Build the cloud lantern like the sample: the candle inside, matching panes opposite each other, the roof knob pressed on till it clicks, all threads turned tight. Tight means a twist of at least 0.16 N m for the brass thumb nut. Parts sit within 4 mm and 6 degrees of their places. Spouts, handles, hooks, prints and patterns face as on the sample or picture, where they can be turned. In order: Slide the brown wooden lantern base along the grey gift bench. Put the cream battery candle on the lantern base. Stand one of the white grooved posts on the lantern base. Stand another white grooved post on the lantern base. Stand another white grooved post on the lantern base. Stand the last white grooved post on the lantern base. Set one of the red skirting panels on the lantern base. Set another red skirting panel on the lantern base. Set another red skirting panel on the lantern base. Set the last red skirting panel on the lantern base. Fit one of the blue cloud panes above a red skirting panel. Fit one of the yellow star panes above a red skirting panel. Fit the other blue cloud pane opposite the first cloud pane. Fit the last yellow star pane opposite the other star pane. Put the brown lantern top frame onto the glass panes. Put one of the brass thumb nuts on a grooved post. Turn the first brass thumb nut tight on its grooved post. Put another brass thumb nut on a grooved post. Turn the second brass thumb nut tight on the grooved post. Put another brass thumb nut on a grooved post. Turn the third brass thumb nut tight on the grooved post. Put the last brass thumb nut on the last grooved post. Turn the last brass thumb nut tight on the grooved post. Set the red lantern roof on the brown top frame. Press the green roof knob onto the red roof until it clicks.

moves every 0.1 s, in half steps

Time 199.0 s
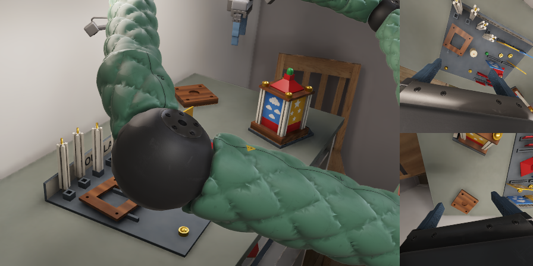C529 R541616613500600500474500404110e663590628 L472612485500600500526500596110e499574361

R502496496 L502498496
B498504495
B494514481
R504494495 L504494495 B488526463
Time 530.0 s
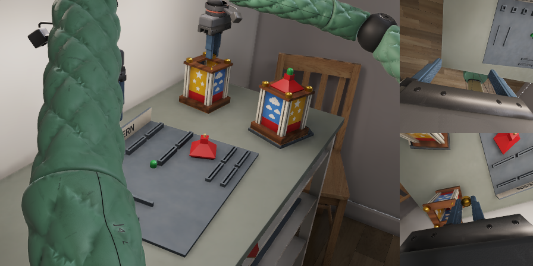C529 R521625596500600499445499417022e645595592 L466597415500600500552500585110e497586300

R510500590503464501500
R509514567503470501500
R507522546500476500500
R504522524500486500500
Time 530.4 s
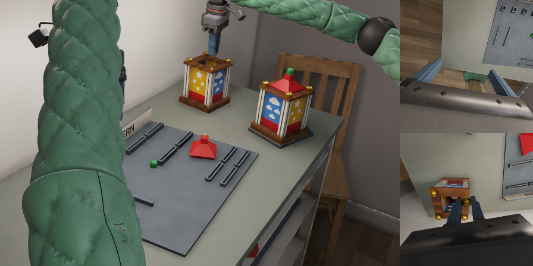C529 R522629610500600499463499407022e646598593 L466597415500600500552500585110e497586300

R502518506501492502500
R502508499
R502500499500500500500
hold
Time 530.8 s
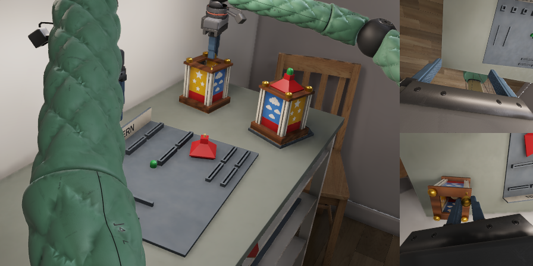C529 R522631610500600500465500406022e646599594 L466597415500600500552500585110e497585300

hold
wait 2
R502496496
hold
R502496496
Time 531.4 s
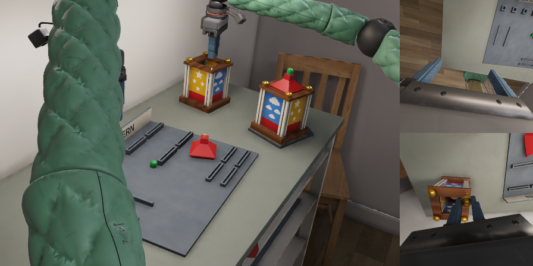C529 R522631610500600500465500406022e646599594 L466597415500600500552500585110e497586300

hold
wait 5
R502504499
R503512501
R503524501e484506498
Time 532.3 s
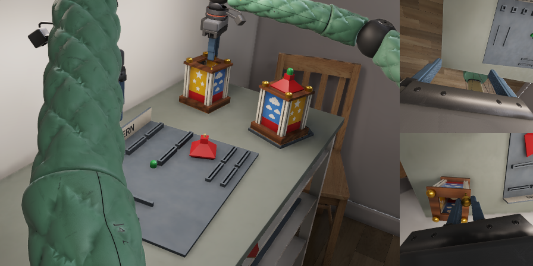C529 R522633610500600500465500406022e647600594 L466597415500600500552500585110e497585300

R503532501
R503528501
R503522501
R502514499
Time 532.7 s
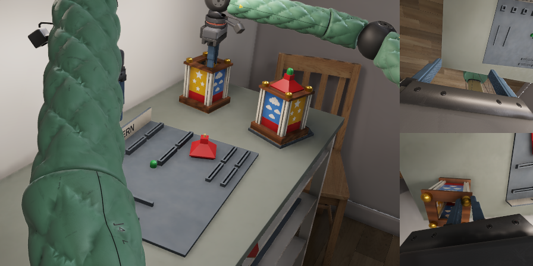C529 R522639610500600500465500406022e647601594 L466597415500600500552500585110e497585300

R502510499
hold
hold
hold
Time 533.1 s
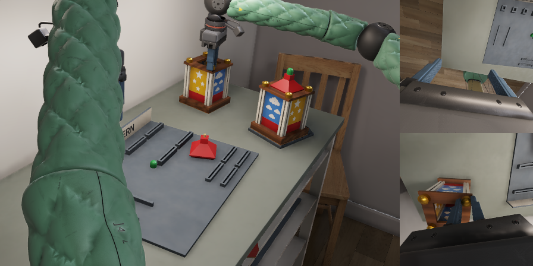C529 R522641610500600499465499406021e647602594 L466597415500600500552500585110e497585300

R503496501502546499500
R503496501502590499500
R503496501500604500500
R503496501500608500500e485496496
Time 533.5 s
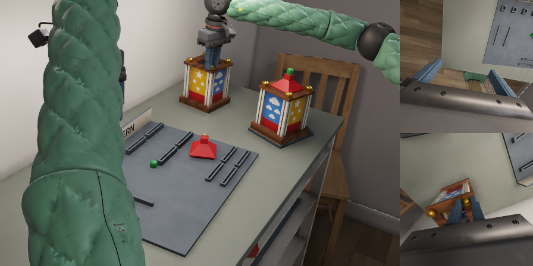C529 R522641610500600500422499437021e648602594 L466597415500600500552500585110e497585300

R503498501500610500500
R504498499500608500500
R503496498500606500500
R503498498500608500500e485494496
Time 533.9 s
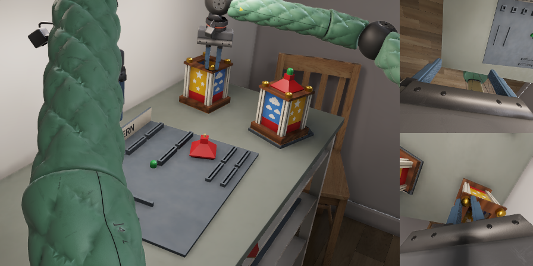C529 R522641610499600500401499514021e648601594 L466597415500600500552500585110e497585300

R503498498499608498500
R503498498499606498500
R502498499500608500500
R503498498500606500500e482494495
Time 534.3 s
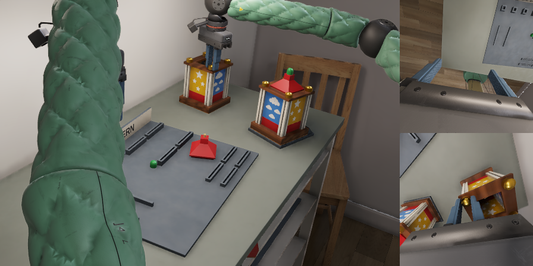C529 R522641610500600500443500582021e648599594 L466597415500600500552500585110e497585300

R503498498500606500500
R503498498500610500500
R502498499498610501500
R502498499498608501500e485496496
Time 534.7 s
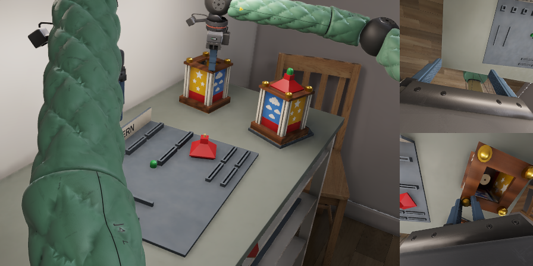C529 R522641610500600500520500598021e648598594 L466597415500600500552500585110e497585300

R502498499500608500500
R501498497500608500500
R501498497500608500500
R502498499501608502500e485494496
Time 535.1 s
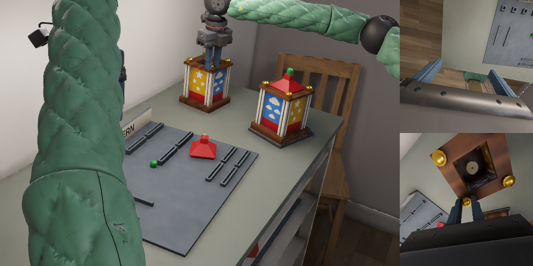C529 R522641610501600500585499553021e648596593 L466597415500600500552500585110e497585300

R502498499499608503500
R502498499499610503500
R502498499500610500500
R500498500500608500500e481492493
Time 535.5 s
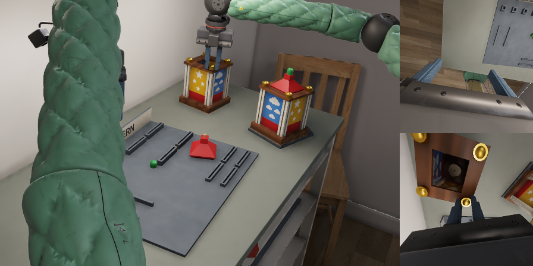C529 R522641610500600500596500474021e648595593 L466597415500600500552500585110e497585300

R500498500500608500500
R502498499501608502500
R502498499501608502500
R501498502500600500500
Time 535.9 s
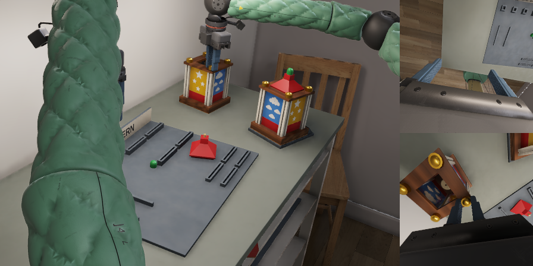C529 R522641610500600500538500408021e648592593 L466597415500600500552500585110e497586300

R500498500500562500500e479494495
R502498499500522500500
hold
hold
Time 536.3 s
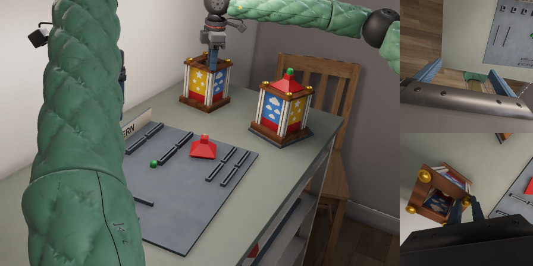C529 R522641610500600499520499402021e648591592 L466597415500600500552500585110e497585300

R502498499501454502512
R502498499501408502500
R503498501500392500500
R503496501500392500500e482510498
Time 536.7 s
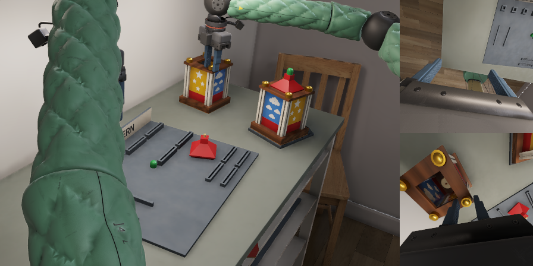C529 R522641610500600499568500427033e648593593 L466597415500600500552500585110e497585300

R503496498501394502500
R503496498501392502500
R503496501502390499500
R502496499502392499500
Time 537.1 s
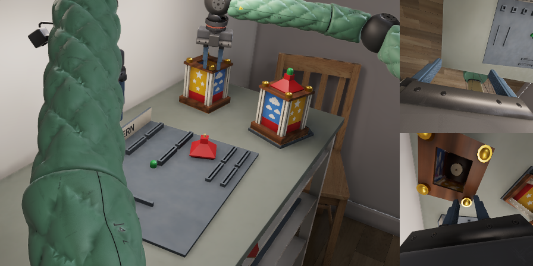C529 R522641610500600500600500500033e648595593 L466597415500600500552500585110e497585300

R502498499500392500500e483506497
R502498499500390500500
R502494499500392500500
R503496498500390500500
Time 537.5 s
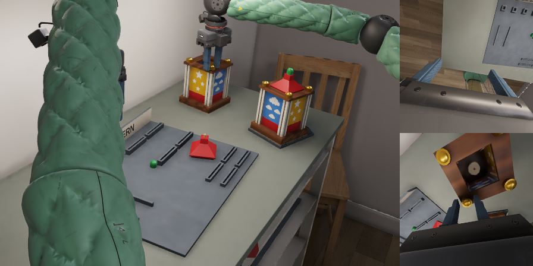C529 R522641610500600500568500573033e648596593 L466597415500600500552500585110e497585300

R504498499500392500500
R503498501500390500500e482510498
R502496499498392501500
R502496499500394500500
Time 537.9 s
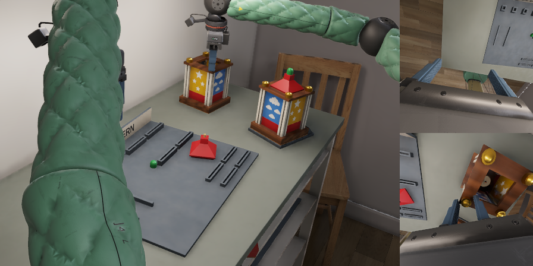C529 R522641610500600500492500600033e648598594 L466597415500600500552500585110e497585300

R502498499500394500500
R502496499500390500500e483508497
R503498498500390500500
R503496498500392500500
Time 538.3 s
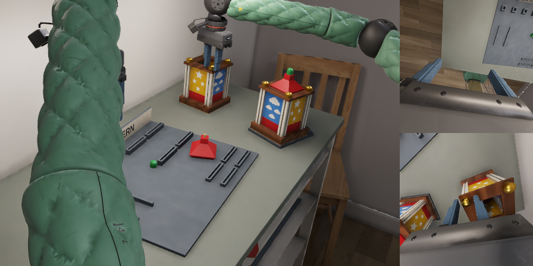C529 R522641610500600500422500563033e648600594 L466597415500600500552500585110e497586300

R503498501500390500500e486508497
R503496501500392500500
R502496499500392500500
R502498499500390500500
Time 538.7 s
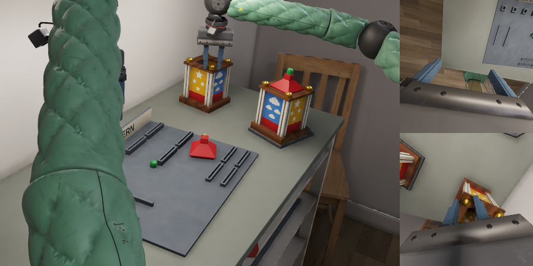C529 R522641610500600500401500486033e648601594 L466597415500600500552500585110e497585300

R502496499500390500500e479508497
R502496499500390500500
R503496498500392500500
R503498498500400500500
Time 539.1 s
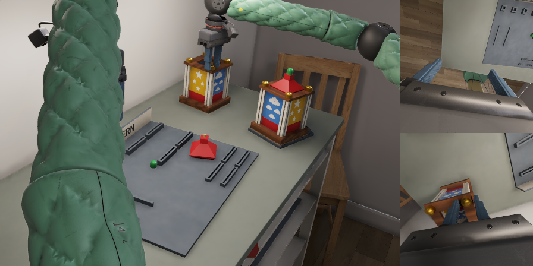C529 R522641610500600500443500418033e648602594 L466597415500600500552500585110e497585300

R502498499500438500500e481502496
R502496499500478500500
hold
R502496499500500500500
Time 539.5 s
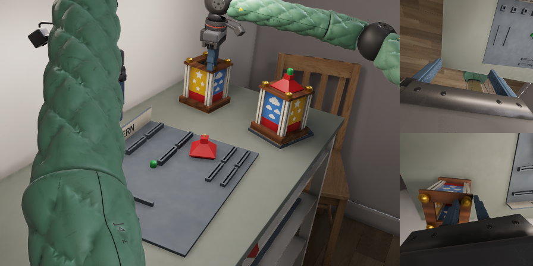C529 R522641610500600500468500405033e648602594 L466597415500600500552500585110e497585300

hold
R502498499500508500484
R502498499500546500500
R502498499500586500500
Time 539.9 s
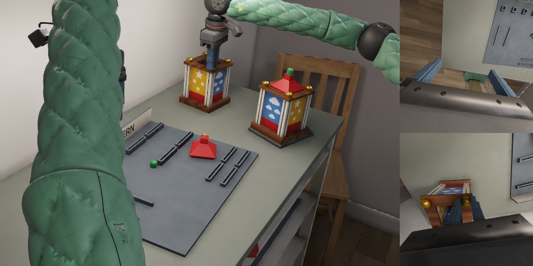C529 R522641610500600500447500415022e647602594 L466597415500600500552500585110e497585300

R502498499500604500500
R503498501500610500500e485496496
R503498501501608502495
R503498498500610500500
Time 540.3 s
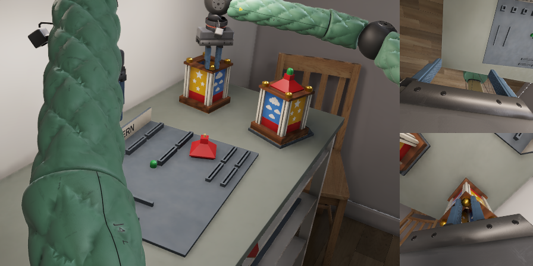C529 R522641610500600500402500481021e648601594 L466597415500600500552500585110e497585300

R502498499500608500500
R502498499500606500500e485496496
R502498499500608500500
R502498499500608500500
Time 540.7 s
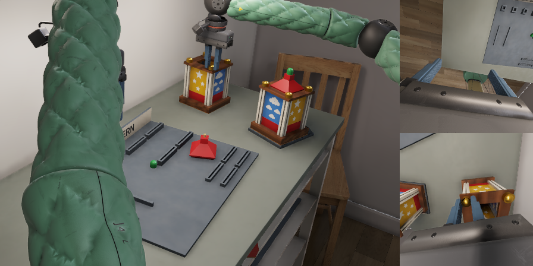C529 R522641610500600500419500559021e648600594 L466597415500600500552500585110e497585300

R502498499500608500500
R503498501501608502500e483498497
R504498499501610502500
R503498498500608500500e485494496
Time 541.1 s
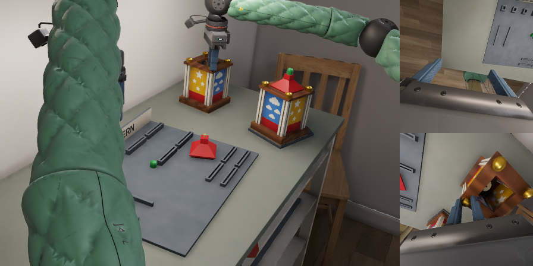C529 R522641610500600500488500599021e648599594 L466597415500600500552500585110e497585300

R502498499500608500500
R502498499500608500500
R502498499500608500500
R502498499500610500500e482496495
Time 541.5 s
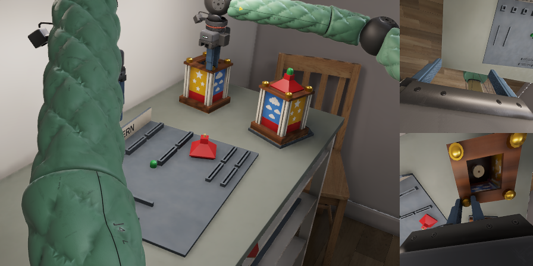C529 R522641610500600500564500576021e648597594 L466597415500600500552500585110e497585300

R502498499500608500500
R503498501500610500500
R503498501500608500500e482494495
R502498499500608500500
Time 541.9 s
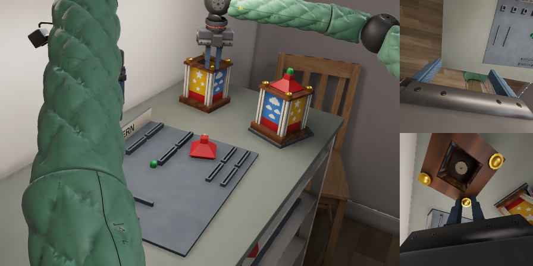C529 R522641610500600500600500504021e648595593 L466597415500600500552500585110e497585300

R502498499500608500500
R502498499500608500500
R502498499500608500500e484492494
R502498499500606500500
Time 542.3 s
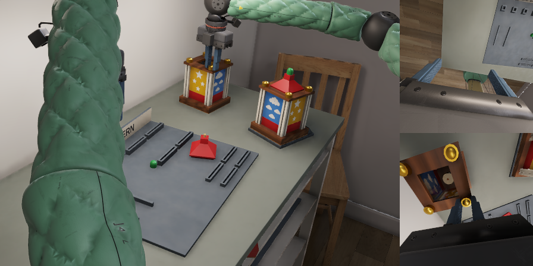C529 R522641610500600500571500430021e648593593 L466597415500600500552500585110e497585300

R502498499500608500500
R502498499500600500500
R503498501500562500500
R504498499500522500500
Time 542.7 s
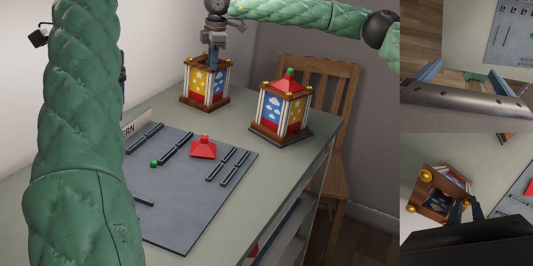C529 R522641610500600500521500402021e648592593 L465597415500600500552500585110e497585300

hold
R502498499
R502498499500492500512
R502498499500454500500
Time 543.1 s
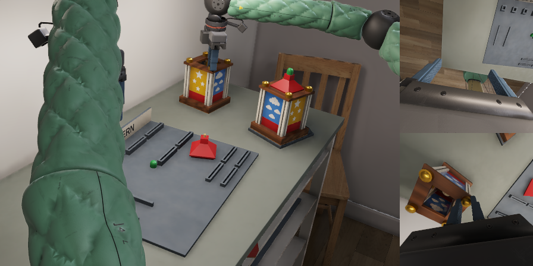C529 R522641610500600500527500404021e648592593 L466597415500600500552500585110e497585300

R502498499500414500500e482508498
R502498499500394500500
R502496499501392502500
R504496499501392502500
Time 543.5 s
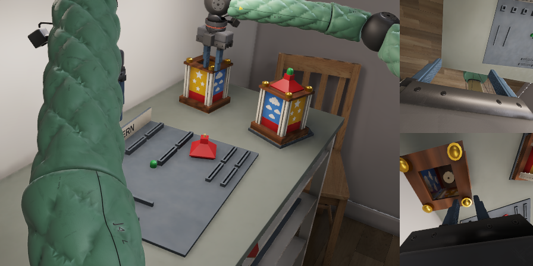C529 R522641610500600500587500451033e648594593 L466597415500600500552500585110e497585300

R504496499500392500500e482510498
R502496499500392500500
R502496499500392500500
R502498499500392500500
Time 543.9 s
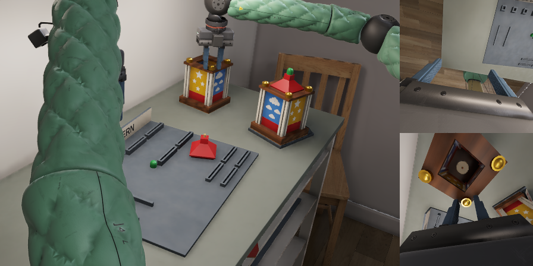C529 R522641610500600500595500530033e648596593 L466597415500600500552500585110e497585300

R502498499500392500500e483506497
R502498499500392500500
R502496499501392502500
R502496499501392502500
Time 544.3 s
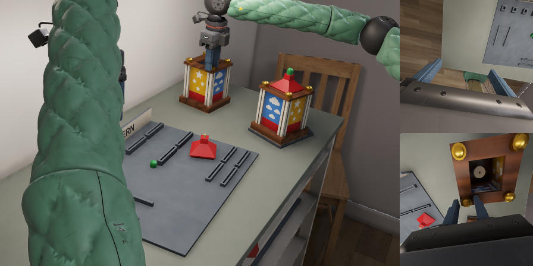C529 R522641610500600500543500590033e648597594 L466597415500600500552500585110e497585300

R504498499500390500500
R503498498500392500500e482508498
R502498499500392500500
R502496499500390500500
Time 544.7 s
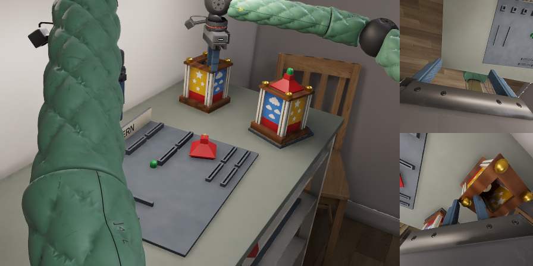C529 R522641610500600500463500593033e648599594 L466597415500600500552500585110e497585300

R502496499500392500500
R502496499500392500500e483508497
R502498499500392500500
R502496499500390500500
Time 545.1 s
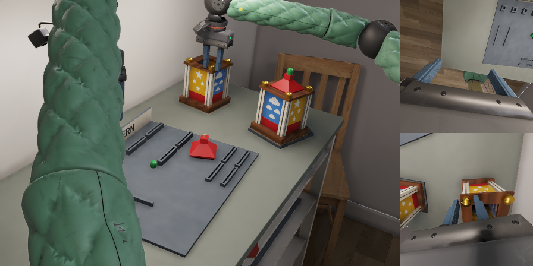C529 R522641610500600500407500536033e648600594 L466597415500600500552500585110e497585300

R502498499500390500500
R502496499500392500500e483506497
R503498498500392500500
R503496498500390500500
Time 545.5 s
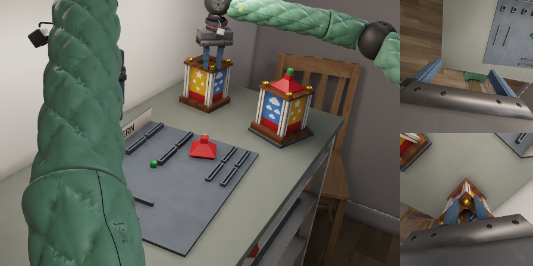C529 R522641610500600500415500447033e648602594 L466597415500600500552500585110e497585300

R502498499500390500500
R502498499500392500500e483508497
R502498499500398500500
R503496501500438500500
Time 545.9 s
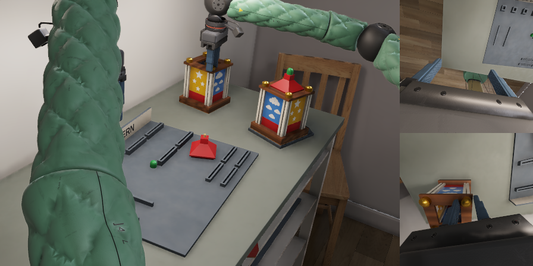C529 R522641610500600500465500406033e648603594 L466597415500600500552500585110e497585300

R502496499
R502496499500496500500
hold
hold
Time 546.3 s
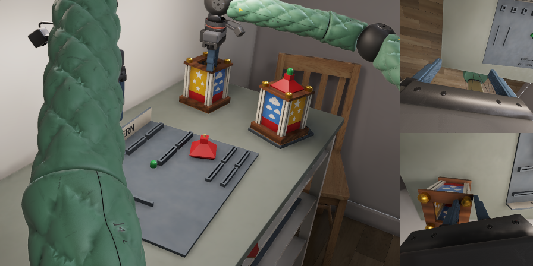C529 R522641610500600500469500405033e647603594 L466597415500600500552500585110e497585300

R502498499501546502484
R502498499501592502500e488496496
R503498498500610500500
R503498498500610500500
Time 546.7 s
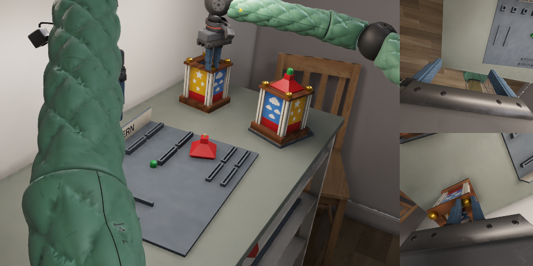C529 R522641610500600500418500443022e648602594 L466597415500600500552500585110e497585300

R502498499500610500500
R502498499498608501494e481498496
R502498499498608501500
R502498499500606500500
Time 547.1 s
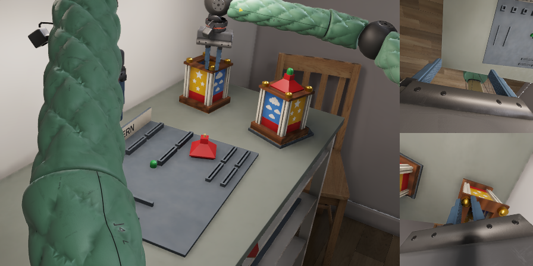C529 R522641610500600500402500521022e648601594 L466597415500600500552500585110e497585300

R502498499500608500500e485498496
R502498499500610500500
R502498499501608502500
R502498499501608502500e488498496
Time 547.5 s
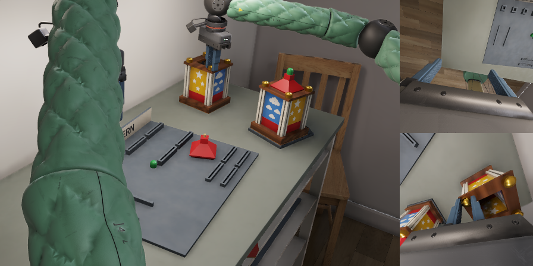C529 R522641610500600500449500586022e648600594 L466597415500600500552500585110e497585300

R503498501499610503500
R502498499500608500500
R502498499500610500500e482494495
R502498499500610500500
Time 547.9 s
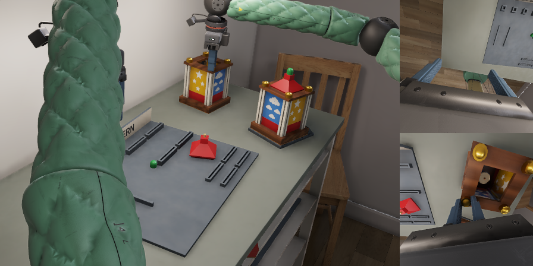C529 R522641610500600500529500596022e648598594 L466597415500600500552500585110e497585300

R503498501501606502500
R502498499500608500500
R502498499500610500500
R502498499500610500500e482494495
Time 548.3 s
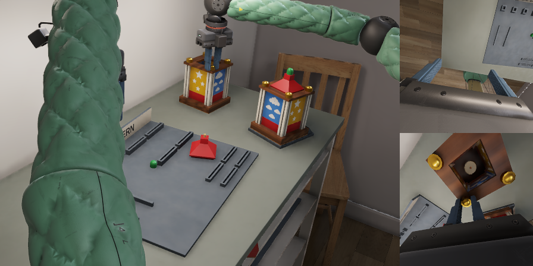C529 R522641610500600500590500544022e648597594 L466597415500600500552500585110e497585300

R502498499500608500500
R502498499500608500500
R503498501500610500500e485496496
R503498501500610500500
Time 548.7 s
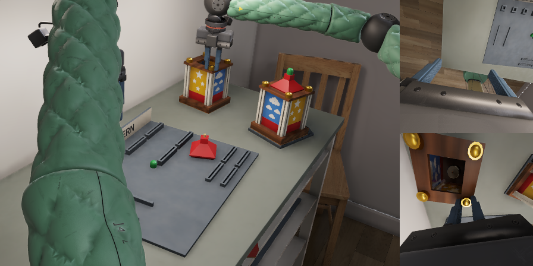C529 R522641610500600500594500465022e648595593 L466597415500600500552500585110e497585300

R502498499500608500500
R502498499500610500500e484494494
R503498498500608500500
R503498498500600500500
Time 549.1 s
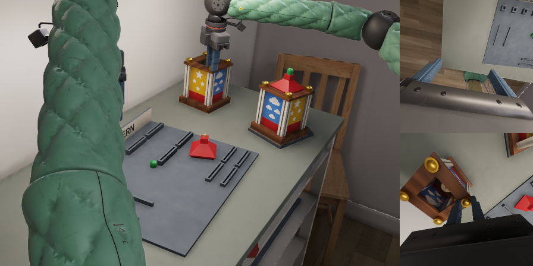C529 R522642610500600500530500405022e649592593 L466597415500600500552500585110e497585300

R503498501500562500500
R503498501500524500500
hold
hold
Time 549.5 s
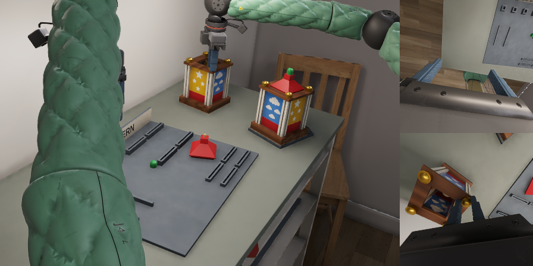C529 R522642610500600500520500402022e649592593 L466597415500600500552500585110e497585300

R502498499500454500511
R502498499500408500500e482510498
R502498499500392500500
R502496499501392502500
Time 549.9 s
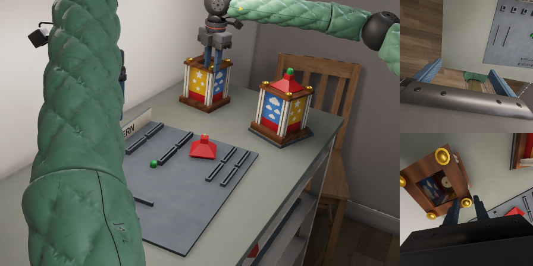C529 R522642610500600500575500434033e648593593 L466597415500600500552500585110e497585300

R502496499501390502500
R503498498500392500500e482510498
R503496498500390500500
R503496501500392500500
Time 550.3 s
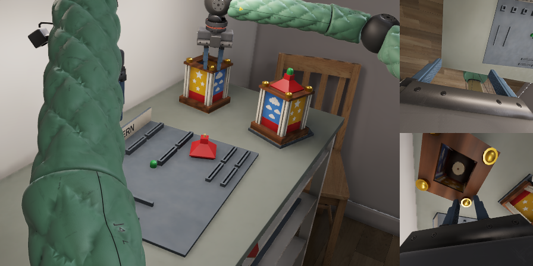C529 R522641610500600500599500511033e648595593 L466597415500600500552500585110e497585300

R503498501500394500500
R502496499501392502500e482508498
R502496499501390502500
R502496499500390500500
